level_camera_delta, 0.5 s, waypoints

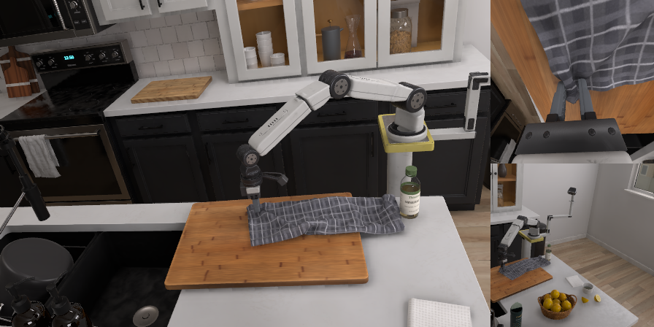R -84 769 1071, 0 100 0, -4 0 -100, 17. Camera 819, -8 49 87, 99 16 0

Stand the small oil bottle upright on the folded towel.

R511468502500500500531
